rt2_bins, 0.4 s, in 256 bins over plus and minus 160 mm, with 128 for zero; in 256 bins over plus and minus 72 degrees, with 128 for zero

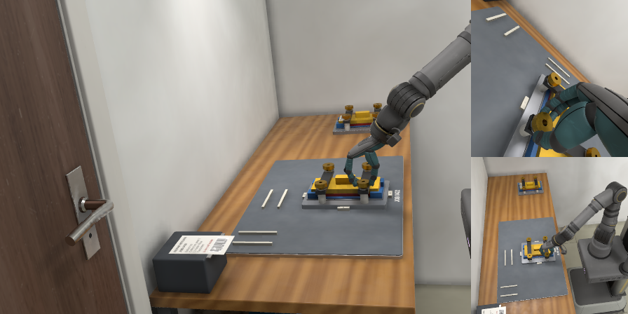R 397 47 835, -2 0 -100, 97 -24 -2, 22, tips 12 22 104, 20 57 105, 5 57 105. Base. Camera 285 1287 1338, 30 -90 -31, -95 -27 -14

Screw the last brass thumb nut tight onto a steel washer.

0 129 127 128 128 125 28 230 128 128 128 128 128 128 128 128 128 128 128 128
